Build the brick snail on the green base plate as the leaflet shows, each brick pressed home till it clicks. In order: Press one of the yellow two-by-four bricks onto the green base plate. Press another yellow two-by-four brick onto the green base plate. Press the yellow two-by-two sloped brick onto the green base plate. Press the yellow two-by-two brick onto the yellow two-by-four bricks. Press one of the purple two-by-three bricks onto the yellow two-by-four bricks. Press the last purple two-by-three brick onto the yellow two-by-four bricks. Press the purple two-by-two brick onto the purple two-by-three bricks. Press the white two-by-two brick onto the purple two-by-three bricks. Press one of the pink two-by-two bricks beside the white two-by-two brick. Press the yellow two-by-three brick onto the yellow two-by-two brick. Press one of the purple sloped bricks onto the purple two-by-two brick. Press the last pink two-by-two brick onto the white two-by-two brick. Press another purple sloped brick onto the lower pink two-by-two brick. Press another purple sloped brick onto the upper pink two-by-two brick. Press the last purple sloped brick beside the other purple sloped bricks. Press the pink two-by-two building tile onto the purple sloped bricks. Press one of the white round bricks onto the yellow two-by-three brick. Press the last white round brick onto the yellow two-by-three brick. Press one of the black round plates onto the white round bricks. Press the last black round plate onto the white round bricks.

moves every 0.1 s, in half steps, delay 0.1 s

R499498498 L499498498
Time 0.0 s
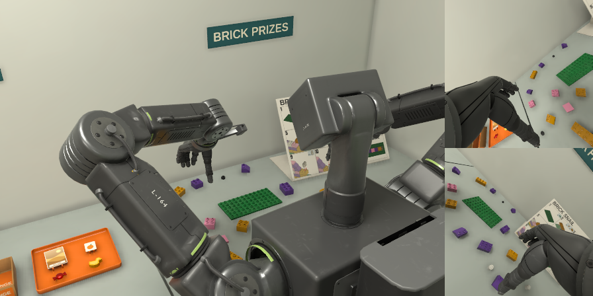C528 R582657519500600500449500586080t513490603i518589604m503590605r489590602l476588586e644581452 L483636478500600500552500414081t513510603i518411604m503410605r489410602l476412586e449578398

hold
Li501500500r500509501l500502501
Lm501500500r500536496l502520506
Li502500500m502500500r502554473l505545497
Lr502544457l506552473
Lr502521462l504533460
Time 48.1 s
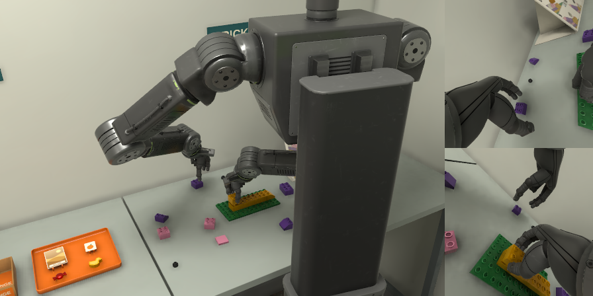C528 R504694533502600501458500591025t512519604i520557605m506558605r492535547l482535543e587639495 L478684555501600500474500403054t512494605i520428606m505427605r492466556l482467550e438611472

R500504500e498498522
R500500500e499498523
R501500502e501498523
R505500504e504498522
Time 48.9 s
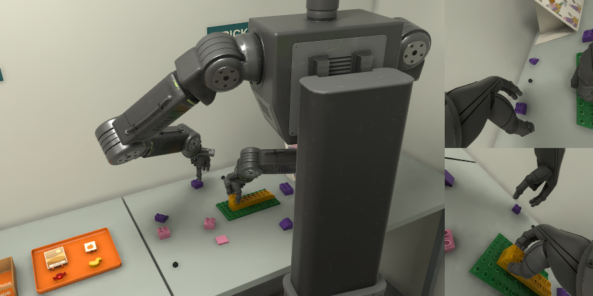C528 R505695534502600501458500591025t512519604i520557605m506558605r492535547l482535543e589639502 L478684555501600500474500403054t512494605i520428606m505427605r492466556l482467550e438611472

R500500494
R497500495
R498502499
R502510501
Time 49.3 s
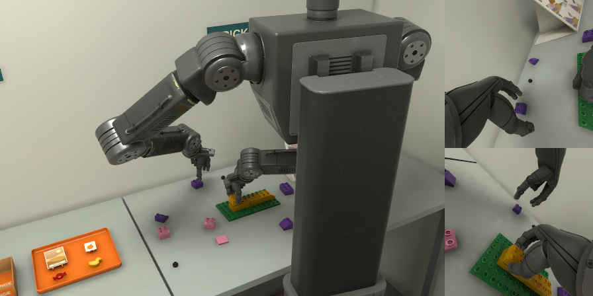C528 R505695534502600501458500591025t512519604i520557605m506558605r492535547l482535543e588639502 L479684555501600500474500403054t512494605i520428606m505427605r492466556l482467550e438611472

R504516501
R506518500
Rt505531488i498485495r500501500
hold
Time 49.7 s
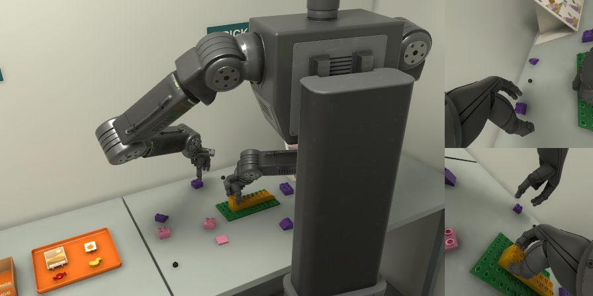C528 R504696534502600501458500591025t512519604i520557605m506557604r492536547l482535543e588638502 L479684554501600500474500403054t512494605i520428606m505427605r492466556l482467550e438611472

hold
R504508499t502516496i499492498m499492498
R504506499t499500500i500499500m500499500r500499500
R504504499t500499500i500501500m500501500
R504498499t500499500i500502500m500502500
R505472497t500499500i500502500m500502500
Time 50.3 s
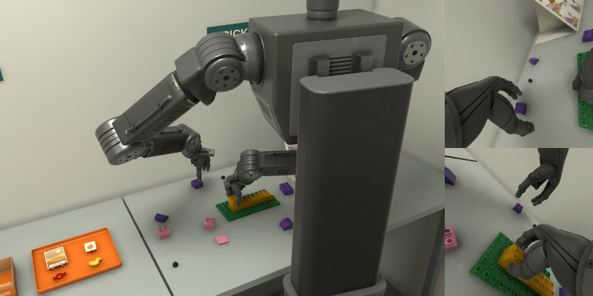C528 R505697534502600501458500591030t512516604i520558605m505559605r492535547l482535543e588639502 L478684555501600500474500403054t512494605i520428606m505427605r492466556l482467550e438611472

R506444500t500498500i500503500m500503500
R510414501502502501500t500492500i500508500m500508500r500500502l500499503
R519398508504500501500t501489500i500513500m500513500r500499503e521502513 L507500498500502500500
R540408520506498500500m500510500r500499506l500498505e540502520 L527502500500510500500
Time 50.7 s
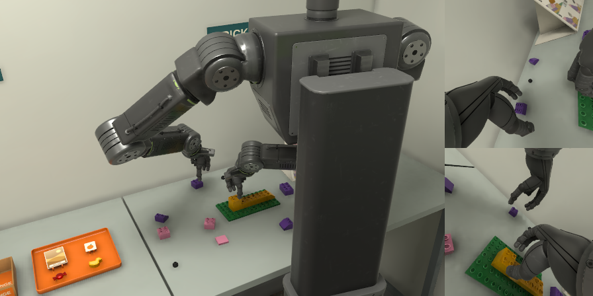C528 R505688534502600502458499591039t512512604i520564605m505565605r492535548l482534544e590639502 L479684555501600500474500403054t512494605i520428606m505427605r492466556l482467550e438611472

R566432530509492497500t500496500e565500528 L554506501500520500500
R596472522509486492500t500499500l500500502e591498523 L587508503499532502500
R615502505507482490500r500500503l501500502e607498497 L611510504499540502500
R623522480504478487500l501500502e614498459 L626512504500546500500
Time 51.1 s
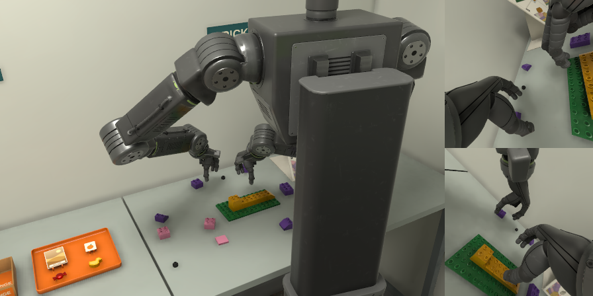C528 R516677538503600506454496588054t513506604i520573605m505572605r492534553l482533548e599639505 L487685555500600500463500407054t512494605i520428606m505427605r492466556l482467550e440612475

R625526460502476488500e613494423 L630512503500548500500
R625526452499472489500e619484423 L629514501500548500500
R627526452495472494500 L629512501500548500500
R628526461493472502500 L629514503500548500500
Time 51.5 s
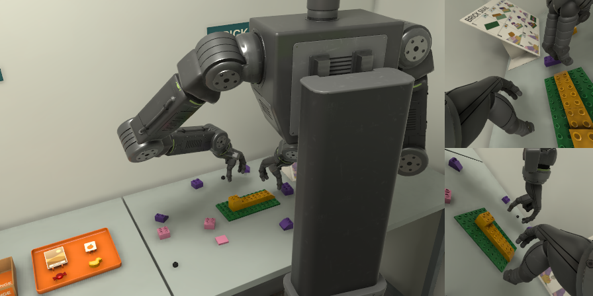C528 R539682532509599507440499580054t513506604i520573605m505572605r492534555l482533550e624637494 L511688556500600499437500423054t512494605i520428606m505427605r492466556l482467550e449618488

R627530467489474509500 L630512505500550500500
R612538475488478511500 L630514505500550500500
R592546479490484514500 L630512505501548498500
R562550487493490510500 L620512502501546498500
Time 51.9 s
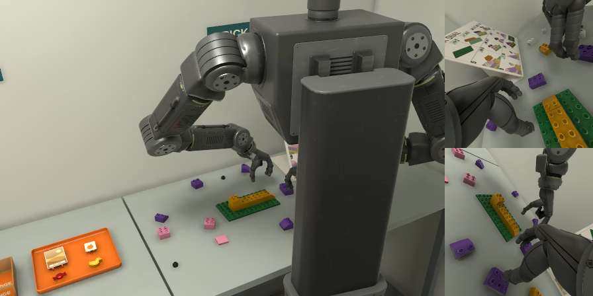C528 R558688527503600502429500571054t513506604i520573605m505572605r492534555l482533550e645626495 L533690557500600499418499443054t512494605i520428606m505427605r492466556l482467550e460620500

R536550490496492507500 L608514501502540499500
R516536494 L585518500502534501500
L563522500500524500500
L535516500500514500500
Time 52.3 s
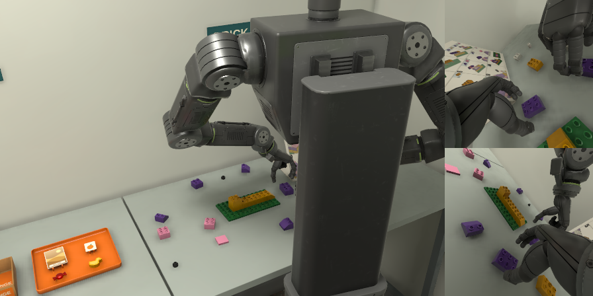C528 R563694526499600501427499568054t513506604i520573605m505572605r492534555l482533550e649624494 L547693558500600500408500460054t512494605i520428606m505427605r492466556l482467550e470620508

hold
L503502497
hold
hold
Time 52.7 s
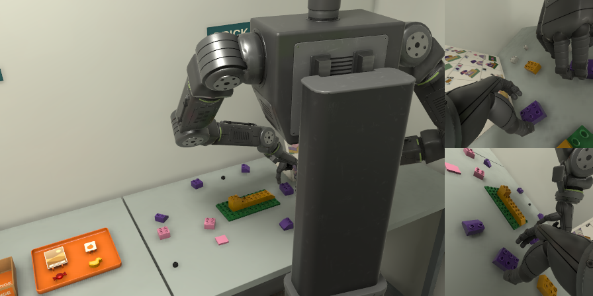C528 R563695526499600501427499568054t513506604i520573605m505572605r492534555l482533550e649624494 L550695558500600500407500464054t512494605i520428606m505427605r492466556l482467550e475621510

hold
hold
hold
R497500497 L496500499
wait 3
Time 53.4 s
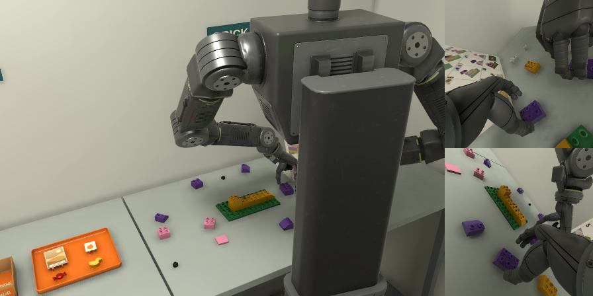C528 R563695526499600501427499568054t513506604i520573605m505572605r492534555l482533550e648624494 L550695558500600500407500464054t512494605i520428606m505427605r492466556l482467550e475621510

hold
L499510496500506500500t500495500i500503500m500505500
L499522496500510500500
L499532498501512498500t500495500i500504500m500505500
R498498499 L498532499t500496500i500504500m500505500
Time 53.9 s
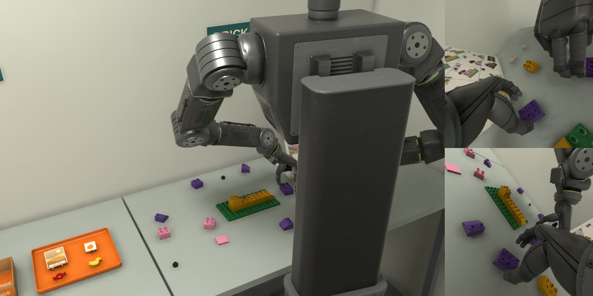C528 R563695526499600501427499568054t513506604i520573605m505572605r492534555l482533550e648624494 L550697558500600500406500467047t512490605i520430606m505431606r492466556l482467550e476621510

L499528498t500496500i500504500m500505500
L499522498500502500500t500496500i500505500m500505500
L499514498t500496500i500505500m500506500
Lt500496500i500506500m500506500
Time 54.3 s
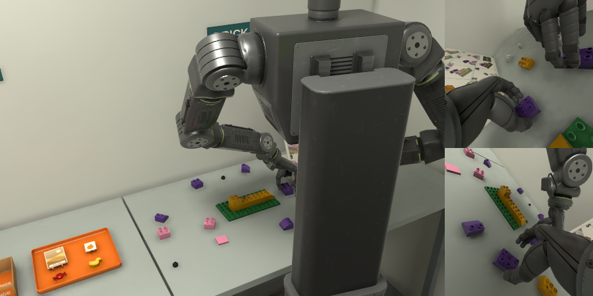C528 R562695526499600500427499568054t513506604i520573605m505572605r492534555l482533550e648624494 L550701558501600500405501470039t512486605i520434606m505436606r492466556l482467550e478622510

Lt500496500i500506500m500506500
Lt500496500i500506500m500506500
Lt500501500i500506500m500501500
Lt500499499i500502499m500502499
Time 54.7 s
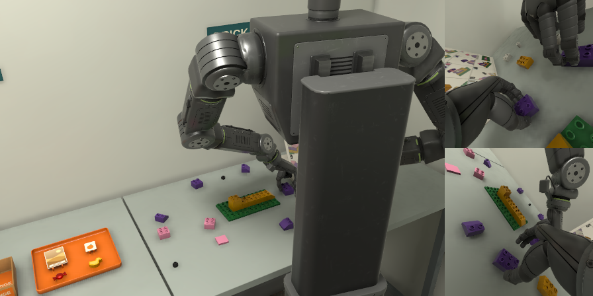C528 R562695526499600501427499568054t513506604i520573605m505572605r492534555l482533550e648624494 L550702558500600500405500470029t513484605i520442606m505442606r492466556l482467550e479622510

Lt501487497i499506498m500506497r500500499l500500499
L499494498500502500500t502474493i499510497m499512496r500500497l500500498
L499474498500508500500t503467489i498515496m499515494l501500498e486484512
L495448496500520500500i498515495l501500498
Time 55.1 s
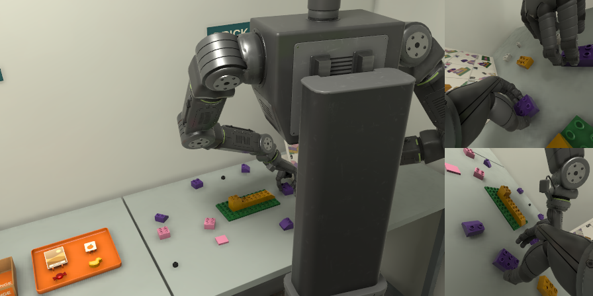C528 R562695526499600501427499568054t513506604i520573605m505572605r492534555l482533550e648624494 L550702558500600500405500470027t513483604i520443605m505443605r492466555l482467549e479622510

L486424492500542500500i498516495m500516493r500500498l501500498
L474412484500564500500r500500498
L452418471500580500500r500500498l500500498
L432436461500588500500
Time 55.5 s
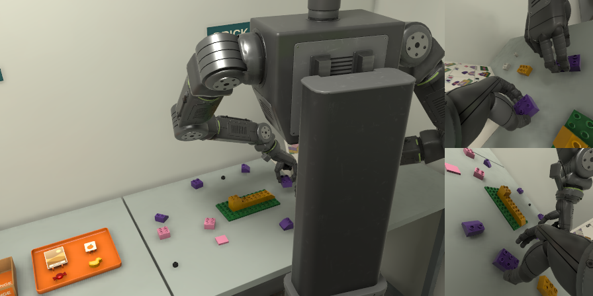C528 R562695526499600501427499568054t513506604i520573605m505572605r492534555l482533550e648624494 L547690557500600500400500494026t512482604i519443605m506443605r492467552l483467547e472615515

L414462451500590500500r500500498l500500498
L407484447498590499500
L402500444498590499500
L402508444498590499500r500499498l500499498e477482501
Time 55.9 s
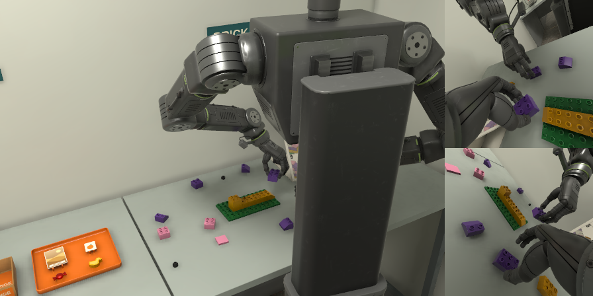C528 R562695526499600501427499568054t513506604i520573605m505572605r492534555l482533550e648624494 L536684550500600501407499537026t512482604i520443605m506443605r492467550l482467545e466611515

L405510447498586499500e479474508
L414512451498580499500e484462520
L434520464498566501500e498466527
L454528474498550501500r499499499l500499499e511476526
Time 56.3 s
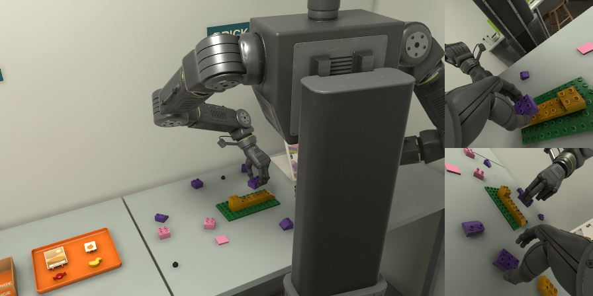C528 R562695526499600501427499568054t513506604i520573605m505572605r492534555l482533550e648624494 L519686541501600501440500580026t512482604i520443605m506443605r492466548l482466543e462606517

L475524486499532502500e515488519
L488514492e511494512
hold
Lt504469488r500499500
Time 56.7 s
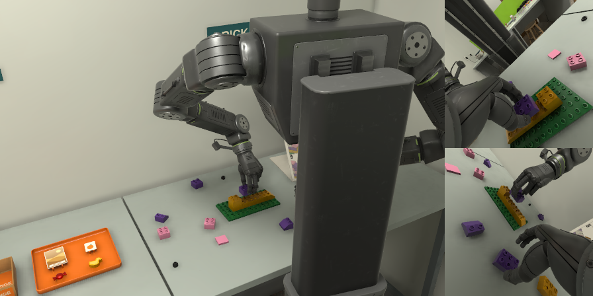C528 R562695526499600501427499568054t513506604i520573605m505572605r492534555l482533550e648624494 L515690539500600500455500589026t512482604i520443605m506443605r491465547l482465542e463604519

hold
hold
L497506497500498500500
L493514494
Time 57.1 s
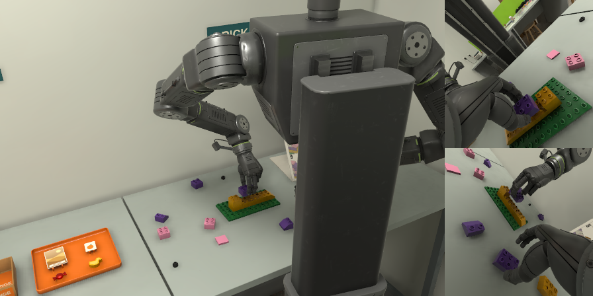C528 R562695526499600501427499568054t513506604i520573605m505572605r492534555l482533550e648624494 L515690538500600500455500589026t513481604i520443606m506443605r491464547l482465542e463604519

L493520494
L493522494
L495518494
L495512496
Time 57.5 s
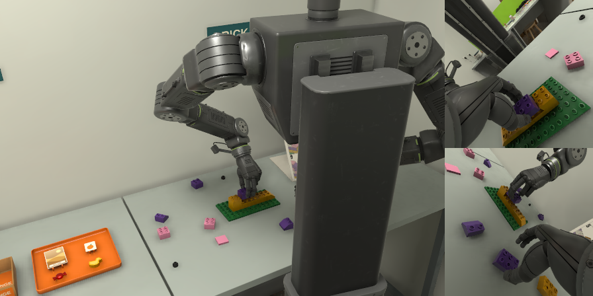C528 R562695526499600501427499568054t513506604i520573605m505572605r492534555l482533550e648624494 L514693538500600500454500589026t513481604i520443606m506443605r491464547l482465542e464606518

L497508495
L497506495
L500504492
hold
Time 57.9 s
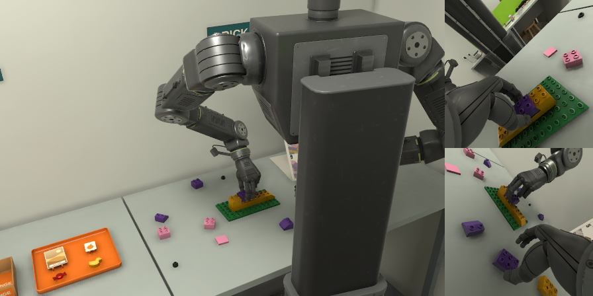C528 R562695526499600501427499568054t513506604i520573605m505572605r492534555l482533550e648624494 L513694537500600500455500589026t513481604i520443606m506443605r491464547l482465542e464607518

L499500496
L498500501
L497500503
L497500503
